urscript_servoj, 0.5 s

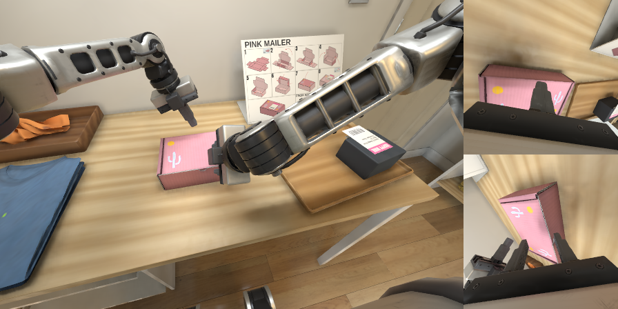R joints 107 31 -118 134 -140 66 29, 416 -49 911, 65 23 -72, -75 8 -65, 52. L joints 96 7 -104 49 -62 72 37, 579 2 916, 1 -33 -94, 0 -94 33, 0. Torso joints 355. Base. Head -13 46. Camera 118 -18 1230, 68 -15 -72, -22 -98 0
servoj([1.8734, 0.5403, -2.0600, 2.3317, -2.4402, 1.1525, 0.5090]) # right
rq_move(135) # right
servoj([1.6800, 0.1272, -1.8121, 0.8516, -1.0740, 1.2586, 0.6437]) # left
rq_move(255) # left
set_torso([0.355])
set_base([0.000, 0.000, 0.0000])
set_head([-0.2191, 0.7978])

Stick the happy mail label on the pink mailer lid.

servoj([2.0449, 0.6838, -2.0778, 2.3799, -2.1932, 1.5283, 0.6418]) # right
rq_move(163) # right
servoj([1.8188, 0.1760, -1.8919, 1.0674, -1.1331, 1.3498, 0.8156]) # left
set_base([0.000, 0.000, 0.0001])
